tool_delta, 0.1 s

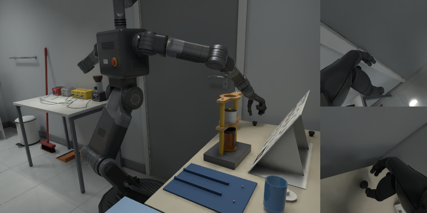R 553 425 1289, 0 100 0, 99 0 12, 42, tips 15 18 124, 24 76 125, 7 75 125, -10 40 66, -22 39 60. L -230 159 1836, 0 100 0, -70 0 -72, 70, tips 15 -4 124, 24 -89 126, 6 -90 126, -10 -40 66, -22 -39 59. Base. Camera 503, -1 27 96, 100 5 0

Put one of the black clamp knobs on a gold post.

R500500503500500500499t500500500i500500500m500500500r501500500l500501500 L500500500500500500501t500500500i500500500m500500500r500500499l500500500 B500500500
